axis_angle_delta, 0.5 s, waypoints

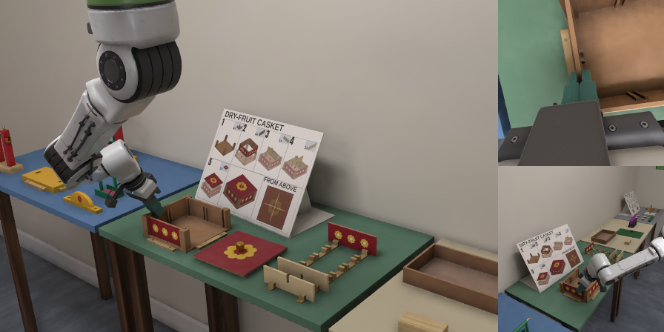R 666 513 63, 48 4 -87, 7 -100 0, 5. Base. Camera -265 -908 810, 63 69 -35, 72 -69 -6

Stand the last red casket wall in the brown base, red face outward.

position: 0.0 0.0 -0.3; gripper: 2.2
base: 0.0 0.0 0.0
